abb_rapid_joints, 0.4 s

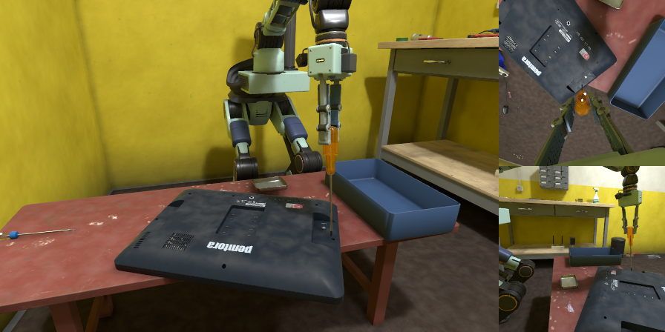R joints 3 65 -10 44 11 63 -48, 750 -87 267, 15 -2 -99, -60 79 -10, 32. Torso joints 123. Camera 1342 -416 443, -91 22 -36, 24 97 -1
MoveAbsJ [3.1,64.7,-10.3,44.1,10.6,63.0,-48.3], vmax, fine, tool0;
g_MoveTo 31.6;
Set_torso [123.0];

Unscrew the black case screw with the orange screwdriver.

MoveAbsJ [-0.7,64.3,-18.3,46.4,18.4,63.0,0.0], vmax, fine, tool0;
g_MoveTo 0.0;
